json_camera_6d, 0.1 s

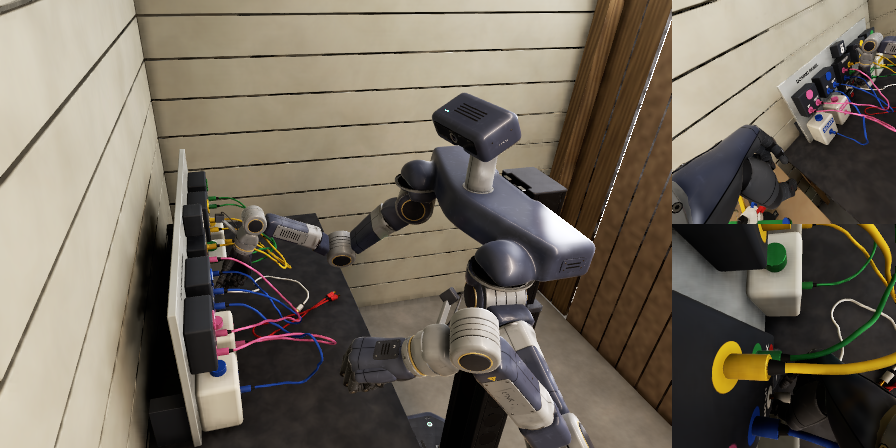R -345 188 1396, -49 84 -24, 1 29 96, 8, tips 15 32 124, 15 65 125, 7 44 71, -10 42 64, -21 39 58. L 44 261 796, -19 72 67, 95 31 -5, 12, tips 15 -28 124, 16 -66 125, 6 -44 75, -10 -40 66, -21 -39 59. Base. Camera 1014, 2 -86 -51
{"right": {"position": [-0.345, 0.188, 1.396], "rotation": [-0.871, -0.467, 0.151, 0.013, 0.286, 0.958], "gripper": 0.008, "thumb": [0.015, 0.032, 0.124], "index": [0.015, 0.065, 0.125], "middle": [0.007, 0.044, 0.071], "ring": [-0.010, 0.042, 0.064], "little": [-0.021, 0.039, 0.058]}, "left": {"position": [0.044, 0.261, 0.796], "rotation": [0.246, -0.626, 0.740, 0.950, 0.308, -0.054], "gripper": 0.012, "thumb": [0.015, -0.028, 0.124], "index": [0.016, -0.066, 0.125], "middle": [0.006, -0.044, 0.075], "ring": [-0.010, -0.040, 0.066], "little": [-0.021, -0.039, 0.059]}, "base": [0.000, 0.000, 0.000]}

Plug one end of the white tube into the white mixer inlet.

{"right": {"position": [-0.345, 0.187, 1.392], "rotation": [-0.872, -0.467, 0.147, 0.010, 0.284, 0.959], "gripper": 0.018, "thumb": [0.016, 0.022, 0.124], "index": [0.014, 0.067, 0.125], "middle": [0.007, 0.044, 0.074], "ring": [-0.010, 0.042, 0.064], "little": [-0.021, 0.039, 0.059]}, "left": {"position": [0.044, 0.262, 0.796], "rotation": [0.246, -0.626, 0.740, 0.950, 0.309, -0.054], "gripper": 0.012, "thumb": [0.015, -0.028, 0.124], "index": [0.015, -0.066, 0.125], "middle": [0.006, -0.044, 0.075], "ring": [-0.010, -0.040, 0.066], "little": [-0.021, -0.039, 0.059]}, "base": [0.000, 0.000, 0.000]}
